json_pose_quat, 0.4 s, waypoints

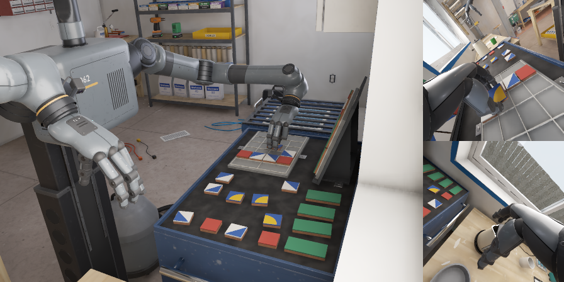R 418 -332 272, 0 0 -100, 100 0 0, 96, tips 17 -13 122, 29 106 123, 6 107 125, -18 107 121. L 504 349 53, -7 -23 -97, -1 97 -23, 40, tips 17 -17 123, 26 -73 125, 6 -73 125, -13 -42 57. Base. Camera 844 -728 597, -43 80 -42, 89 45 -7
{"right": {"position": [0.418, -0.332, 0.272], "rotation": [0.001, -0.706, -0.708, 0.002], "gripper": 0.096, "thumb": [0.017, -0.013, 0.122], "index": [0.029, 0.106, 0.123], "middle": [0.006, 0.107, 0.125], "ring": [-0.018, 0.107, 0.121]}, "left": {"position": [0.504, 0.349, 0.053], "rotation": [0.033, -0.001, -0.993, 0.117], "gripper": 0.040, "thumb": [0.017, -0.017, 0.123], "index": [0.026, -0.073, 0.125], "middle": [0.006, -0.073, 0.125], "ring": [-0.013, -0.042, 0.057]}, "base": [0.000, 0.000, 0.000]}

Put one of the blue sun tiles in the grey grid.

{"left": {"position": [0.503, 0.356, 0.050], "rotation": [0.039, 0.000, -0.992, 0.119], "gripper": 0.025, "thumb": [0.018, -0.027, 0.122], "index": [0.026, -0.068, 0.124], "middle": [0.006, -0.068, 0.124], "ring": [-0.013, -0.041, 0.058]}}
